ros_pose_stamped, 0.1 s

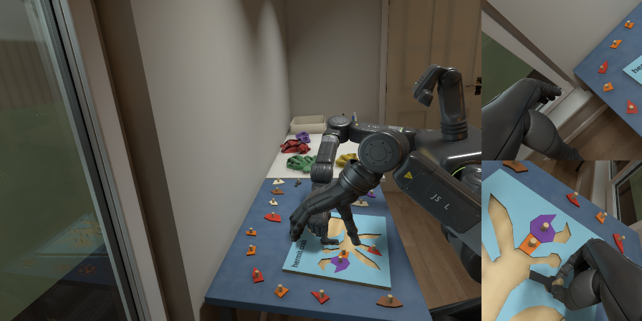R 433 50 41, -6 -15 -99, 22 96 -16, 1, tips 15 34 124, 16 55 125, 6 45 63, -10 42 56, -22 42 51. L 420 420 282, 0 0 -100, -98 19 0, 96, tips 15 12 123, 21 -106 124, 4 -106 125, -13 -107 122, -28 -104 102. Base. Camera 407 981 639, 29 -91 -30, -96 -27 -11
right_pose: {position: {x: 0.4332, y: 0.0504, z: 0.0406}, orientation: {x: -0.110, y: -0.991, z: 0.076, w: 0.024}}
right_gripper: {position: 0.0012}
right_thumb: {thumb_x: 0.0148, thumb_y: 0.0339, thumb_z: 0.1240}
right_index: {index_x: 0.0161, index_y: 0.0554, index_z: 0.1253}
right_middle: {middle_x: 0.0063, middle_y: 0.0450, middle_z: 0.0631}
right_ring: {ring_x: -0.0105, ring_y: 0.0423, ring_z: 0.0563}
right_little: {little_x: -0.0220, little_y: 0.0420, little_z: 0.0511}
left_pose: {position: {x: 0.4201, y: 0.4201, z: 0.2819}, orientation: {x: 0.635, y: -0.773, z: 0.000, w: 0.000}}
left_gripper: {position: 0.0960}
left_thumb: {thumb_x: 0.0151, thumb_y: 0.0120, thumb_z: 0.1231}
left_index: {index_x: 0.0211, index_y: -0.1057, index_z: 0.1242}
left_middle: {middle_x: 0.0040, middle_y: -0.1062, middle_z: 0.1253}
left_ring: {ring_x: -0.0125, ring_y: -0.1069, ring_z: 0.1215}
left_little: {little_x: -0.0281, little_y: -0.1044, little_z: 0.1022}
base: {forward: 0.0000, left: 0.0000, turn_left: 0.000}

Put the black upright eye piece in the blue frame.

right_pose: {position: {x: 0.4332, y: 0.0501, z: 0.0395}, orientation: {x: -0.117, y: -0.990, z: 0.070, w: 0.024}}
right_gripper: {position: 0.0000}
right_thumb: {thumb_x: 0.0173, thumb_y: 0.0478, thumb_z: 0.1194}
right_index: {index_x: 0.0181, index_y: 0.0427, index_z: 0.1204}
right_middle: {middle_x: 0.0063, middle_y: 0.0450, middle_z: 0.0630}
right_ring: {ring_x: -0.0106, ring_y: 0.0429, ring_z: 0.0556}
right_little: {little_x: -0.0215, little_y: 0.0421, little_z: 0.0512}
left_pose: {position: {x: 0.4199, y: 0.4202, z: 0.2819}, orientation: {x: 0.635, y: -0.773, z: 0.000, w: 0.000}}
base: {forward: -0.0001, left: -0.0002, turn_left: 0.000}
